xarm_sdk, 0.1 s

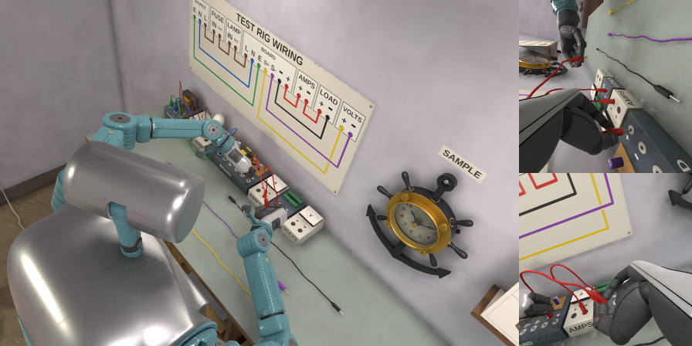R 559 102 127, 36 79 -50, 91 -42 0, 1, tips 17 35 106, 19 56 108, 6 45 65. L 630 265 91, 57 -2 -82, -1 100 -3, 0, tips 16 -36 124, 16 -57 126, 7 -45 63. Base. Camera -79 -393 1136, 52 44 -73, 75 -65 13
right.set_servo_cartesian([558.5, 102.1, 126.7, 179.4, -60.1, 65.9])
right.set_gripper_position(7)
right.move_thumb(17.4, 34.6, 105.7)
right.move_index(19.2, 56.3, 107.9)
right.move_middle(6.5, 44.5, 64.6)
left.set_servo_cartesian([630.4, 264.8, 91.1, -177.8, 34.5, -178.4])
left.set_gripper_position(0)
left.move_thumb(15.7, -35.7, 124.0)
left.move_index(15.9, -56.6, 125.9)
left.move_middle(6.9, -44.8, 63.1)
base.move(0.0, 0.0, 0.0)

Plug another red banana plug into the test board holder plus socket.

right.set_gripper_position(0)
right.move_thumb(17.6, 37.4, 104.2)
right.move_index(19.4, 53.0, 106.2)
right.move_middle(6.5, 44.6, 64.5)
left.set_servo_cartesian([630.0, 264.1, 85.1, -177.3, 34.3, -178.1])
left.move_thumb(17.1, -48.8, 119.5)
left.move_index(18.0, -43.3, 121.3)
left.move_middle(6.9, -44.8, 63.0)
